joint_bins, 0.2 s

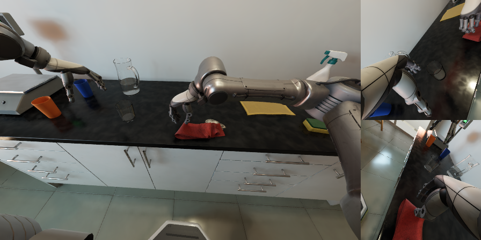R joints 82 46 -66 125 81 -64 25, 517 34 223, -2 -8 -100, 28 96 -9, 25, tips 15 30 134, 25 71 136, 7 71 135, -11 72 131. L joints 94 107 -81 122 108 -54 6, 540 419 324, 0 0 -100, -87 50 0, 104, tips 9 10 133, 25 -112 135, 7 -112 135, -11 -113 132. Torso joints 647. Base. Head 5 43. Camera 137 9 583, 73 6 -68, 8 -100 0

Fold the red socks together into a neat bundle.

128 128 127 128 127 127 131 64 128 128 128 128 129 128 128 129 128 128 129 128 128 128 128 128 128 128 128 255 128 128 128 128 128 128 128 128 128 128 128 128 128 128 128 128 128 128
